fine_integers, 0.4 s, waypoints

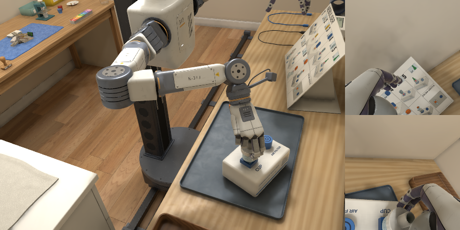R 514 -456 147, 0 0 -100, 60 -80 0, 44, tips 11 17 124, 25 75 125, 7 77 125, -10 42 56, -22 42 51. L 513 -2 370, 0 0 -100, -100 0 0, 96, tips 15 12 123, 21 -106 124, 4 -106 125, -13 -107 122, -28 -104 102. Camera 616 -1060 796, -38 66 -65, 90 41 -10
51427,-45575,14715,-29779,-9872,-41,4434,1086,1673,12407,2483,7538,12529,663,7677,12533,-975,4249,5599,-2199,4205,5064,51304,-216,37037,22228,-22189,1,9600,1506,1198,12309,2107,-10567,12423,400,-10621,12529,-1252,-10688,12155,-2813,-10439,10221

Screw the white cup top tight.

51341,-45662,14720,-30446,-7713,-21,2946,2103,3470,12109,2185,6644,12421,599,6712,12302,-984,4266,5585,-2137,4124,5134,51268,-277,37066,22219,-22188,7,9600,1506,1198,12309,2107,-10567,12423,400,-10621,12529,-1252,-10688,12155,-2813,-10439,10221
